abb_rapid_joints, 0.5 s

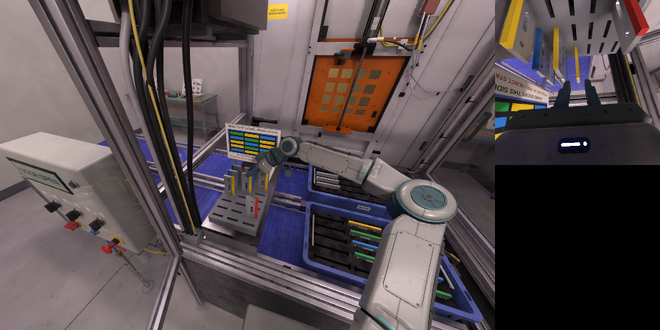R joints 30 62 91 94 -41 49 -31, 559 323 1169, 4 70 -71, -100 5 0, 27. Torso joints 587. Base. Head 16 35. Camera 8 174 1615, 78 23 -58, 28 -96 0
MoveAbsJ [30.1,62.4,91.5,94.5,-41.2,48.6,-30.6], vmax, fine, tool0;
g_MoveTo 27.2;
Set_torso [586.6];
Set_base [0.0,0.0,0.0];
Set_head [16.1,35.5];

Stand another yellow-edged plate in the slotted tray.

MoveAbsJ [19.6,65.7,87.0,90.5,-45.3,39.9,-27.4], vmax, fine, tool0;
Set_torso [587.5];
Set_base [-0.1,-0.1,0.0];
Set_head [16.0,35.5];
